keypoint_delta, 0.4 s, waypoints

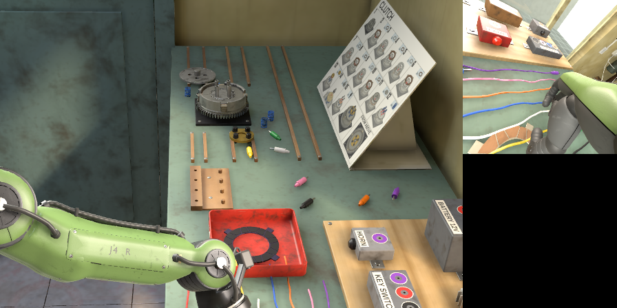R 75 785 609, 3 100 -4, 75 -5 -66, 25, tips 16 19 107, 16 75 108, 6 44 74, -10 40 66. Base. Camera 814, 2 53 85, 100 -3 0

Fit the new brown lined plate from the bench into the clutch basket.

R498504501497501504504501498t500500500i500500500m500500499r500501500 B500500500
